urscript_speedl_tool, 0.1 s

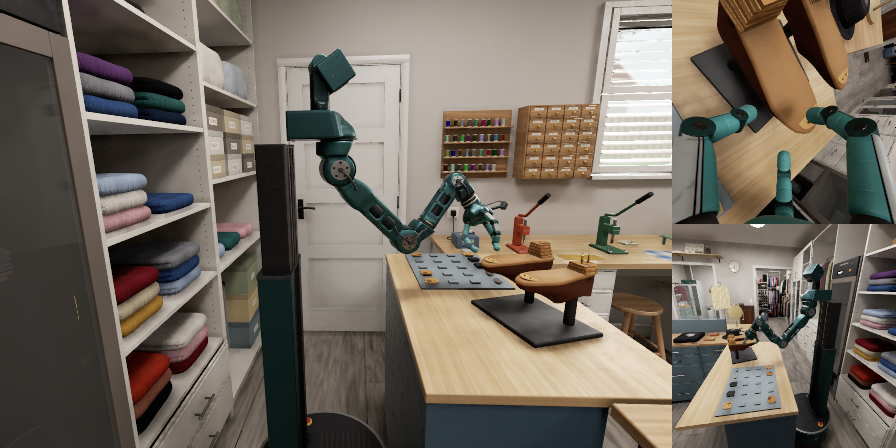R 496 311 1092, 13 74 -66, -77 -35 -54, 69, tips 0 -45 153, 33 19 152, -39 23 152. Base. Camera 1433, 0 21 98, 100 2 0

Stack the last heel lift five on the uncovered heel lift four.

speedl(in_tool([-0.239, -0.005, -0.013, -0.15, -0.08, 0.21]), a=5)
rq_move(136)
set_thumb([0.000, 0.000, 0.000])
set_index([0.000, 0.000, 0.000])
set_middle([0.000, 0.000, 0.000])
set_base([0.000, 0.000, 0.00])
